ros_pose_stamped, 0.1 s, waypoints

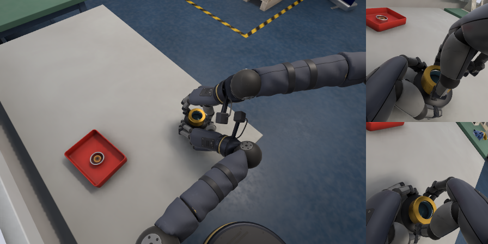R 624 -69 908, 0 0 -100, 89 46 0, 53, tips 15 13 124, 24 82 126, 6 82 125, -10 40 65, -21 39 59. L 615 -65 872, 70 -41 -59, -50 -87 0, 78, tips 15 -1 124, 24 -95 125, 7 -94 126, -10 -43 56, -22 -42 51. Camera 376 189 1458, 40 -32 -86, -59 -81 3
right_pose: {position: {x: 0.6237, y: -0.0693, z: 0.9083}, orientation: {x: -0.519, y: -0.855, z: 0.000, w: 0.000}}
right_gripper: {position: 0.0534}
right_thumb: {thumb_x: 0.0149, thumb_y: 0.0132, thumb_z: 0.1242}
right_index: {index_x: 0.0237, index_y: 0.0816, index_z: 0.1257}
right_middle: {middle_x: 0.0063, middle_y: 0.0816, middle_z: 0.1254}
right_ring: {ring_x: -0.0101, ring_y: 0.0401, ring_z: 0.0646}
right_little: {little_x: -0.0212, little_y: 0.0392, little_z: 0.0587}
left_pose: {position: {x: 0.6152, y: -0.0646, z: 0.8717}, orientation: {x: 0.861, y: -0.231, z: 0.437, w: 0.118}}
left_gripper: {position: 0.0780}
left_thumb: {thumb_x: 0.0150, thumb_y: -0.0013, thumb_z: 0.1244}
left_index: {index_x: 0.0242, index_y: -0.0948, index_z: 0.1251}
left_middle: {middle_x: 0.0067, middle_y: -0.0939, middle_z: 0.1256}
left_ring: {ring_x: -0.0101, ring_y: -0.0425, ring_z: 0.0558}
left_little: {little_x: -0.0219, little_y: -0.0417, little_z: 0.0510}

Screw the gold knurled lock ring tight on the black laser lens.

right_pose: {position: {x: 0.6248, y: -0.0698, z: 0.9086}, orientation: {x: -0.741, y: -0.671, z: 0.000, w: 0.002}}
right_gripper: {position: 0.0373}
right_thumb: {thumb_x: 0.0169, thumb_y: 0.0339, thumb_z: 0.1213}
right_index: {index_x: 0.0227, index_y: 0.0686, index_z: 0.1237}
right_middle: {middle_x: 0.0063, middle_y: 0.0686, middle_z: 0.1224}
right_ring: {ring_x: -0.0101, ring_y: 0.0400, ring_z: 0.0605}
right_little: {little_x: -0.0201, little_y: 0.0402, little_z: 0.0544}
left_pose: {position: {x: 0.6156, y: -0.0642, z: 0.8717}, orientation: {x: 0.862, y: -0.234, z: 0.434, w: 0.117}}
left_gripper: {position: 0.0638}
left_thumb: {thumb_x: 0.0161, thumb_y: -0.0474, thumb_z: 0.1165}
left_index: {index_x: 0.0231, index_y: -0.0698, index_z: 0.1242}
left_middle: {middle_x: 0.0055, middle_y: -0.0722, middle_z: 0.1222}
left_ring: {ring_x: -0.0106, ring_y: -0.0421, ring_z: 0.0563}
left_little: {little_x: -0.0210, little_y: -0.0403, little_z: 0.0522}
